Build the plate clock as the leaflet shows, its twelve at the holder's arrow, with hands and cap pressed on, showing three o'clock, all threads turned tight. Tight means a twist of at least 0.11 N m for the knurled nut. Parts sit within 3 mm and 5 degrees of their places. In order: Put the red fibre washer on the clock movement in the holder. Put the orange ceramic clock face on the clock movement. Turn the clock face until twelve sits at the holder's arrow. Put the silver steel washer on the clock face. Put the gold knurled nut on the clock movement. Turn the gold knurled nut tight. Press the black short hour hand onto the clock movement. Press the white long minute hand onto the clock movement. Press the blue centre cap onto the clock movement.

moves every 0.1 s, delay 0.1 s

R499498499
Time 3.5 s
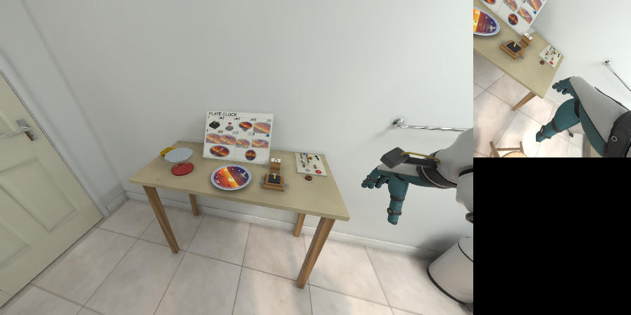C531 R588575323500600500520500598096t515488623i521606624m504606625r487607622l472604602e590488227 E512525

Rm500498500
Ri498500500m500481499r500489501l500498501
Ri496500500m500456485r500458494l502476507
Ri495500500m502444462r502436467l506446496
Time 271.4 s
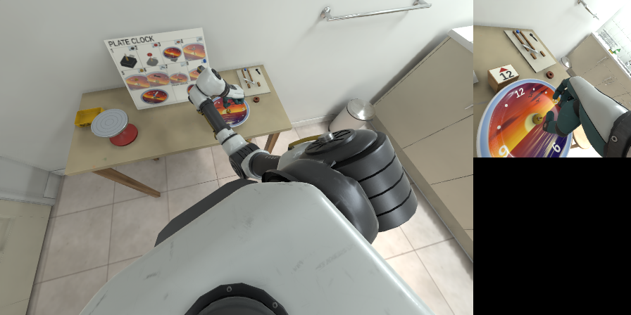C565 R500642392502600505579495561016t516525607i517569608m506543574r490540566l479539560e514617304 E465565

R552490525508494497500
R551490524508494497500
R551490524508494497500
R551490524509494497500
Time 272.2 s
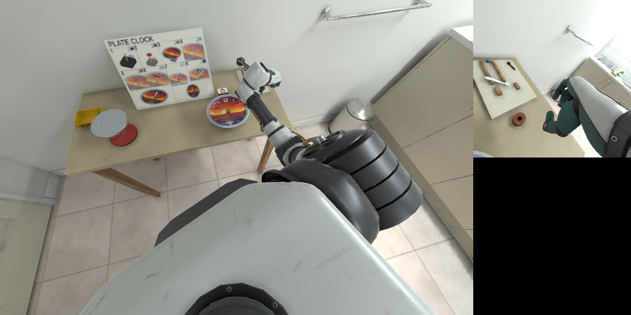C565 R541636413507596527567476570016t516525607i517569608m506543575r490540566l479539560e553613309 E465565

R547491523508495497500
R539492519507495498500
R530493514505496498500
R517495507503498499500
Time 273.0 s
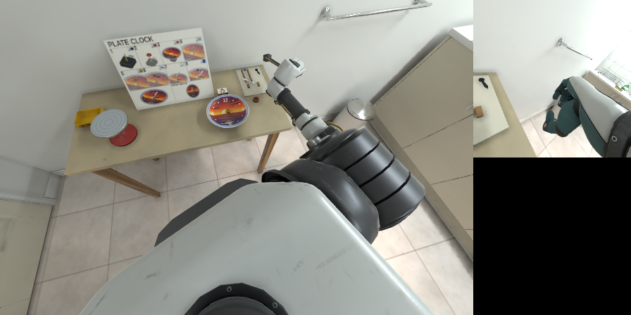C565 R562632424507592538560465572016t516525607i517569608m506543575r490540566l479539560e569605311 E465565

B501500500
B506497502
B515493506
B526488510
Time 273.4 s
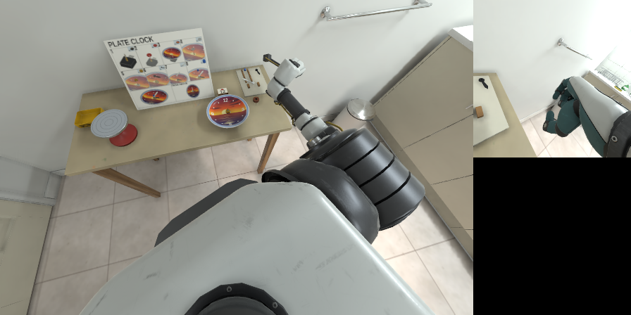C564 R561632424507592539560465572016t516525607i517569608m506543575r490540566l479539560e568605314 E465565

B535484513
B542481516
B546479517
B548478518
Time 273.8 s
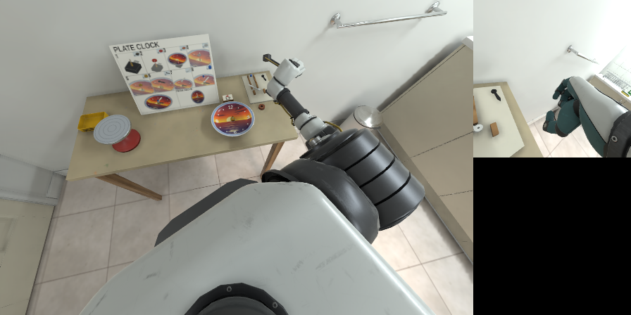C565 R561633425507592538560465572016t516525607i517569608m506543575r490540566l479539560e567605314 E465565

B547479518
B544481517
B537483514
B530486511
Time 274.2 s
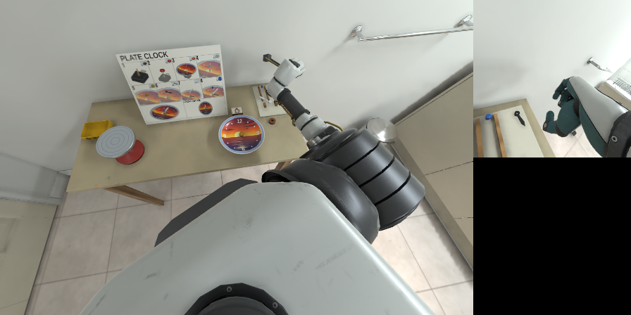C565 R561633423508592538560465572016t516525607i517569608m506543575r490540566l479539560e568605312 E465565

B520491508
B509496504
hold
hold
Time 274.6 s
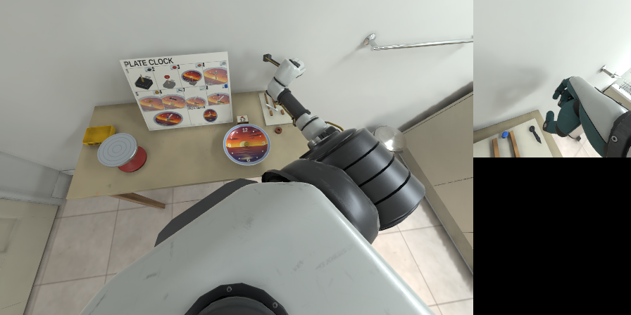C565 R562633422508592538560465572016t516525607i517569608m506543575r490540566l479539560e570605308 E465565

hold
hold
hold
hold
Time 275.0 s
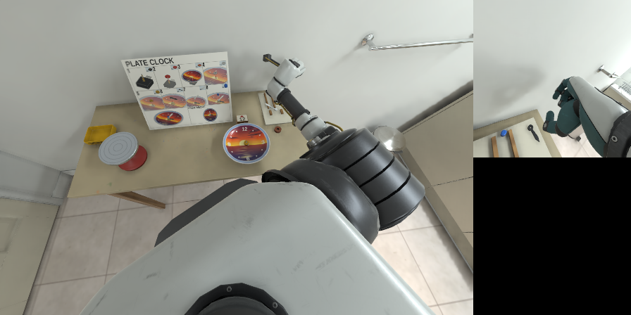C565 R562632424508592538560465572016t516525607i517569608m506543575r490540566l479539560e569605311 E465565

hold
hold
hold
hold
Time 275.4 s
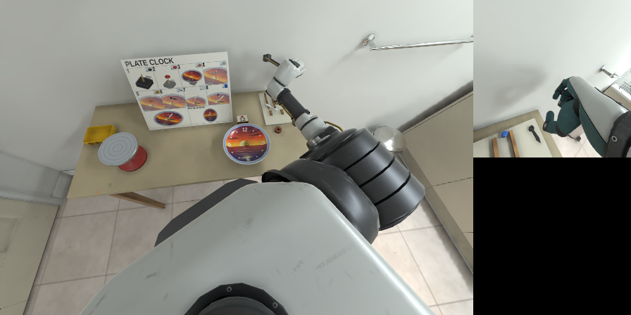C565 R561632424508592538560465572016t516525607i517569608m506543575r490540566l479539560e569605311 E465565

R500507500496501501500t501502500i500498500
R500517501491502502500t501506498i501494497m500500499r500500499l500500499
R499527502485504504500t501501499i500499499m500501500r499500500l501500500
R499533503482505504500t501508498i501492497m500500498r500500499l500501499
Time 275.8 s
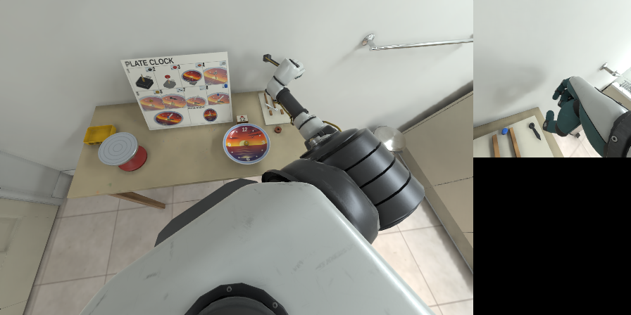C565 R562637424506595531562472573011t517528606i518565607m506543574r490540566l478539559e564606314 E465565

R499534503481505505500t500499501i500502501m500500501r500500501l500500501
R499531502483504504500
R499522501487503503500i499504502m500500501
R500514500491502502500
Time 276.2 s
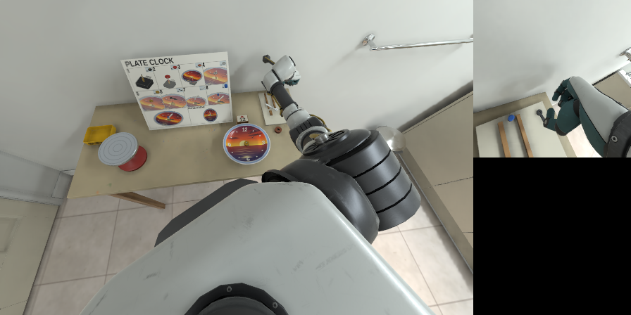C565 R562651424501600506568494574011t517529606i518566607m506543575r490540566l478539560e552603322 E465565

R500505499495501501500t500499500
R500500498
hold
hold
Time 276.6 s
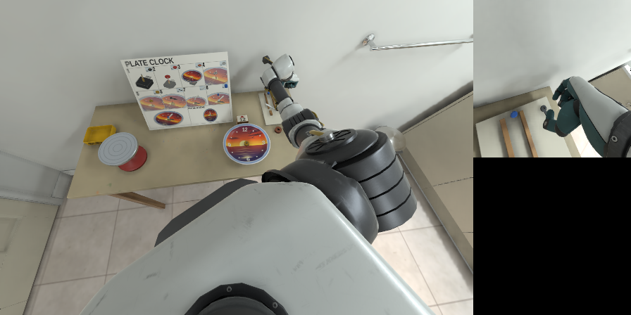C565 R562654424500600500568500573012t517528606i517567608m506543574r490540566l478539560e549602324 E465565

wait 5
R500497498
hold
hold
hold
R500508498
R500517499
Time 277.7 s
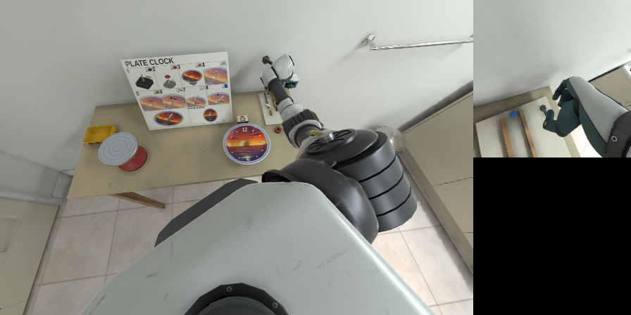C565 R562654424500600500568500573012t517527606i517567608m506543574r490540566l478539560e549602324 E465565

R499520498
R499515499
R499510498
R499506499
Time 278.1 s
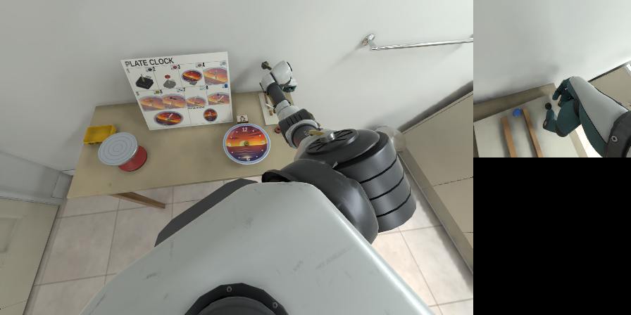C565 R562662424500600500568500573012t517527606i517567608m506543574r490540566l478539560e546602325 E465565

hold
hold
R500498498
hold
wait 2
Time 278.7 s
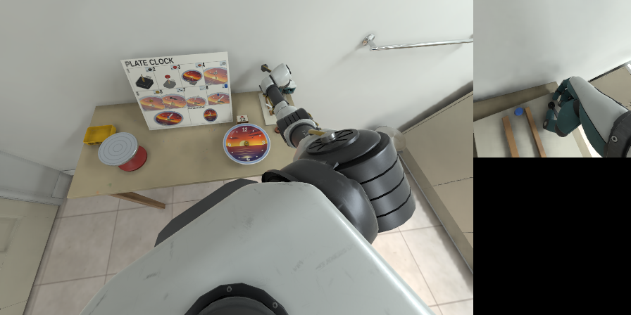C565 R562663424500600500568500573012t517528606i517567608m506543574r490540566l478539560e545602325 E465565

Rt500505500i501495500
hold
Ri501495500
Ri500495500
Rt500501500i500495500
Rt500497500i500495500
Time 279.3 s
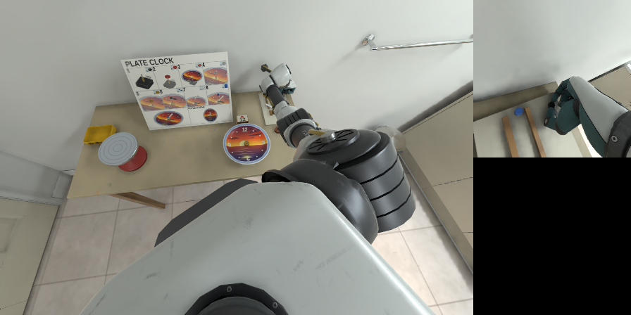C565 R562663424500600500568500573004t517532606i518560608m506543574r490540566l478539560e545602325 E465565

Rt500499500i500499499l501500499
Rt501503498i501497497m500500498r500500498l501501498
R499497498i501498498m500500497r500500497l501500497
R499494498i501496499m500500497
